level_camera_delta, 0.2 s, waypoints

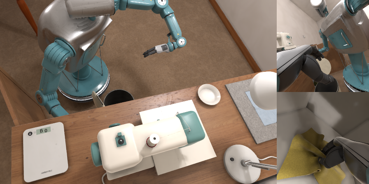R -210 1194 129, 4 100 0, 7 0 -100, 6, tips 16 40 121, 20 60 124, 4 62 124. L 164 975 763, -68 74 1, 61 55 58, 70, tips 15 -4 124, 21 -89 125, 4 -89 125. Camera 1653, 9 90 43, 100 -10 0

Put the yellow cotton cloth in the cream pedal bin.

R498476506500500501494t501510497i500490497m500496499 L499500500499499499499t500500500i500500500m500499500
